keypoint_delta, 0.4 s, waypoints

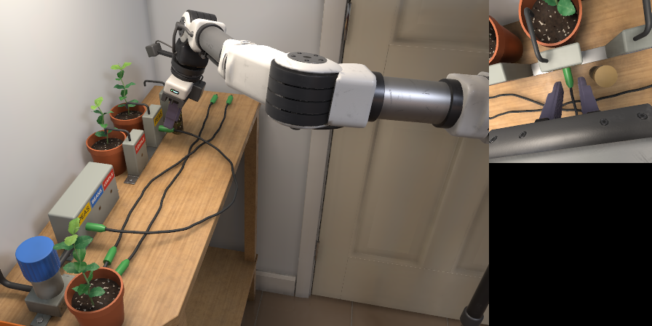R -162 559 900, -33 94 6, 22 2 98, 25. Camera 626, 0 60 80, 100 0 0

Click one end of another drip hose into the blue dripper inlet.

R536456517496501536527501522
